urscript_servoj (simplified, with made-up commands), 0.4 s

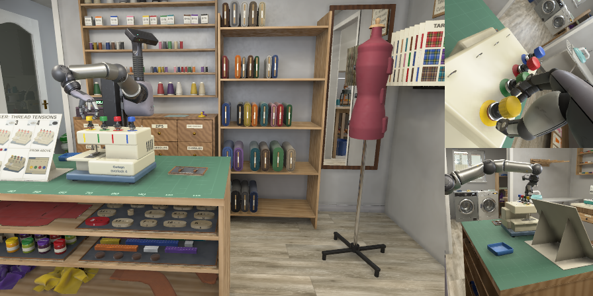R joints 159 63 -123 49 83 -99 -112, 71 -686 260, 0 0 -100, 100 -9 0, 36, tips 13 15 105, 20 63 105, 6 64 105, -8 34 55. Torso joints 791. Base. Camera 722 -1871 388, -7 98 -21, 100 8 0
servoj([2.7829, 1.0959, -2.1391, 0.8474, 1.4418, -1.7250, -1.9603])
rq_move(140)
set_thumb([0.013, 0.015, 0.105])
set_index([0.020, 0.063, 0.105])
set_middle([0.006, 0.064, 0.105])
set_ring([-0.008, 0.034, 0.055])
set_torso([0.791])
set_base([0.000, 0.000, 0.0000])

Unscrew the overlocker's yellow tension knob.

servoj([2.4918, 0.7962, -1.9288, 1.4323, 1.5840, -1.2456, -1.5487])
set_thumb([0.014, 0.015, 0.105])
set_middle([0.006, 0.063, 0.105])
set_torso([0.792])
